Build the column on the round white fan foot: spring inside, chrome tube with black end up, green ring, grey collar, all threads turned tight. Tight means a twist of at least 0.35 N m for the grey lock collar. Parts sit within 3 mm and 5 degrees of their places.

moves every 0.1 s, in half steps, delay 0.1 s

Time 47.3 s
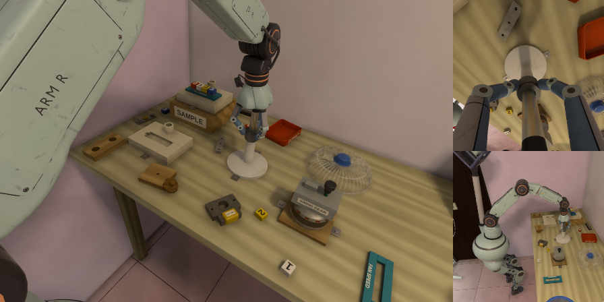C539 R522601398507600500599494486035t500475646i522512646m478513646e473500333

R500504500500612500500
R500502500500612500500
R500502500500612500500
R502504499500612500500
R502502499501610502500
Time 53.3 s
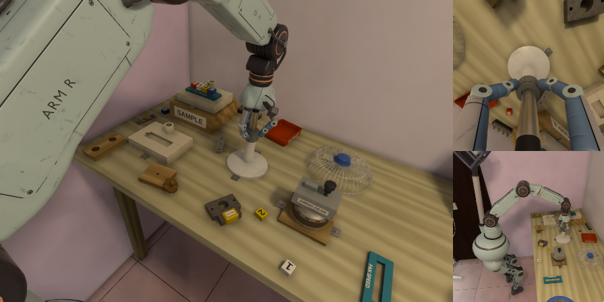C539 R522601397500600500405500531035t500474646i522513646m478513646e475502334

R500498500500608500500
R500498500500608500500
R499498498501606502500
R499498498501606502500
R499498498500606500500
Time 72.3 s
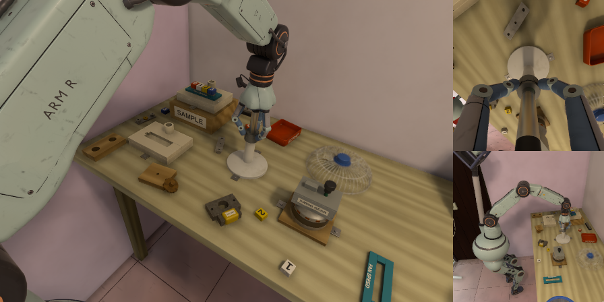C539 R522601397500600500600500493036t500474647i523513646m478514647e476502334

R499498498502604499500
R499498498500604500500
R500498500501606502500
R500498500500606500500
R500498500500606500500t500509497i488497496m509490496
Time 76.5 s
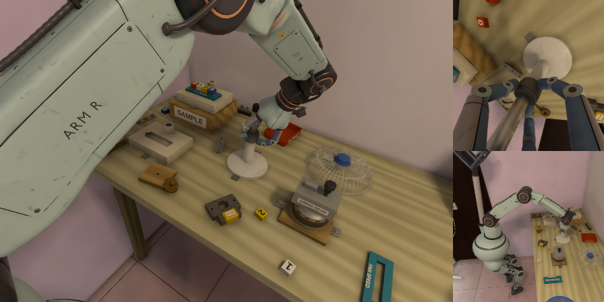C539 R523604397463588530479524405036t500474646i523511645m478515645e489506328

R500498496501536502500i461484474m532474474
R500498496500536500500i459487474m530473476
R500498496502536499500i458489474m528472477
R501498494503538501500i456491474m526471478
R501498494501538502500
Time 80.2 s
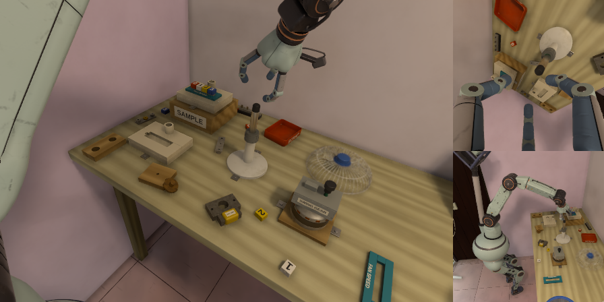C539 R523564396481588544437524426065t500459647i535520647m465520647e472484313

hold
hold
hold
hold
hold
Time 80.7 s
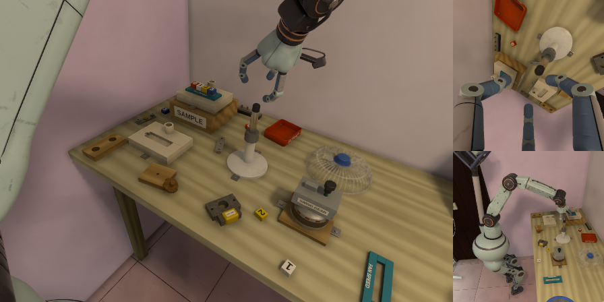C539 R523564396481588544437524426065t500459647i535520647m465520647e472484313

done
